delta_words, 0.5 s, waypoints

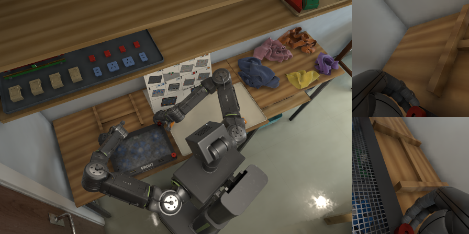R -42 1312 655, 0 100 0, -88 0 47, 20, tips 12 22 105, 20 55 106, 6 56 105, -8 34 55, -18 33 50. L -326 1311 534, 0 100 0, 99 0 -11, 22, tips 13 -21 105, 20 -56 106, 5 -56 106, -8 -34 55, -17 -33 50. Base. Camera 1362, 4 88 47, 100 -4 0

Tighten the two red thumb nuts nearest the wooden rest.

R left 1 cw 26 close 18t503519493i499490496m499491496r500500497l501500497 L down 1 near 2 cw 64 tipright 1 close 20t502477492i498513496m499511495r500500497l500500498 B500500500
